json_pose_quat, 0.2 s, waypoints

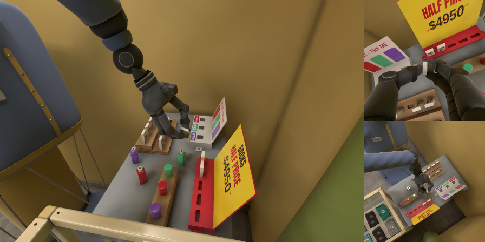R 638 160 990, 52 14 -85, -21 -94 -28, 4, tips 0 -13 175, 15 13 178, -15 14 178. Camera 792 -250 1308, -30 78 -54, 94 35 -2
{"arm": {"position": [0.638, 0.160, 0.990], "rotation": [0.110, -0.950, 0.142, -0.255], "gripper": 0.004, "thumb": [0.000, -0.013, 0.175], "index": [0.015, 0.013, 0.178], "middle": [-0.015, 0.014, 0.178]}}

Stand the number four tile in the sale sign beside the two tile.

{"arm": {"position": [0.658, 0.136, 0.990], "rotation": [0.073, -0.925, 0.274, -0.254], "gripper": 0.000, "thumb": [0.000, 0.008, 0.165], "index": [0.015, -0.008, 0.168], "middle": [-0.015, -0.006, 0.169]}}
